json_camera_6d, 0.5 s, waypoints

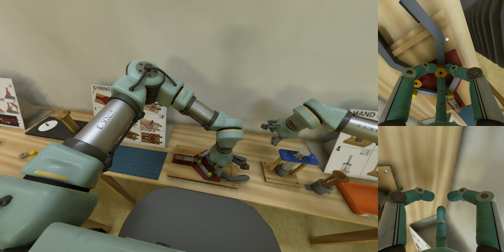R 413 42 608, 16 33 93, 55 -81 20, 29, tips 0 -22 133, 19 11 132, -19 11 133. L 123 182 558, 0 71 71, -16 70 -70, 19, tips 0 17 146, 15 -9 145, -15 -8 145. Base. Camera 580, 0 -71 -71
{"right": {"position": [0.413, 0.042, 0.608], "rotation": [-0.821, -0.477, 0.312, 0.548, -0.813, 0.199], "gripper": 0.029, "thumb": [0.000, -0.022, 0.133], "index": [0.019, 0.011, 0.132], "middle": [-0.019, 0.011, 0.133]}, "left": {"position": [0.123, 0.182, 0.558], "rotation": [0.987, 0.110, -0.113, -0.158, 0.699, -0.697], "gripper": 0.019, "thumb": [0.000, 0.017, 0.146], "index": [0.015, -0.009, 0.145], "middle": [-0.015, -0.008, 0.145]}, "base": [0.000, 0.000, 0.000]}

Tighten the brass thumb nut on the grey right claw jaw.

{"right": {"position": [0.413, 0.042, 0.608], "rotation": [-0.821, -0.477, 0.313, 0.548, -0.813, 0.199], "gripper": 0.029, "thumb": [0.000, -0.023, 0.132], "index": [0.019, 0.011, 0.132], "middle": [-0.019, 0.011, 0.132]}, "left": {"position": [0.125, 0.181, 0.557], "rotation": [0.466, 0.625, -0.626, -0.885, 0.329, -0.329], "gripper": 0.021, "thumb": [0.000, 0.020, 0.146], "index": [0.017, -0.010, 0.145], "middle": [-0.017, -0.009, 0.145]}, "base": [0.000, 0.000, 0.000]}
